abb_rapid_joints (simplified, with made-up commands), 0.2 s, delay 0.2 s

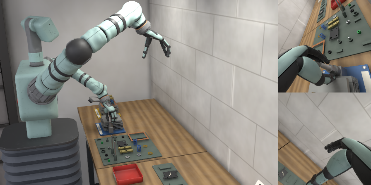R joints 130 79 -96 89 -106 95 -172, 484 -282 1465, 0 0 -100, 100 0 0, 81, tips 13 -10 103, 18 89 104, 3 90 105. L joints 29 80 -59 112 94 -34 -16, 364 292 964, -1 1 -100, -57 82 1, 26, tips 13 -20 104, 20 -59 105, 5 -59 105. Torso joints 406. Base. Camera 86 -1639 1756, 22 93 -30, 97 -24 -3
T_ROB_R: MoveAbsJ [129.8,78.7,-95.7,88.7,-105.6,94.6,-172.3], v10, fine, tool0;
T_ROB_R: g_MoveTo 80.6;
T_ROB_R: Set_thumb [12.6,-10.3,103.3];
T_ROB_R: Set_index [17.8,89.0,104.3];
T_ROB_R: Set_middle [3.4,89.6,105.3];
T_ROB_L: MoveAbsJ [28.6,79.7,-58.7,112.0,94.4,-34.2,-16.4], v10, fine, tool0;
T_ROB_L: g_MoveTo 26.1;
T_ROB_L: Set_thumb [13.2,-20.1,104.4];
T_ROB_L: Set_index [19.9,-59.0,105.0];
T_ROB_L: Set_middle [5.5,-58.7,105.5];
Set_torso [405.7];
Set_base [0.0,0.0,0.0];

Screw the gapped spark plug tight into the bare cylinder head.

T_ROB_R: MoveAbsJ [129.9,78.7,-95.7,88.5,-105.6,94.8,-172.5], v20, fine, tool0;
T_ROB_L: MoveAbsJ [8.5,69.1,-36.9,124.3,46.8,-60.3,62.6], v500, fine, tool0;
T_ROB_L: g_MoveTo 26.6;
T_ROB_L: Set_thumb [13.0,-19.9,104.4];
T_ROB_L: Set_index [19.6,-59.4,105.1];
T_ROB_L: Set_middle [5.5,-58.6,105.5];
Set_torso [404.2];
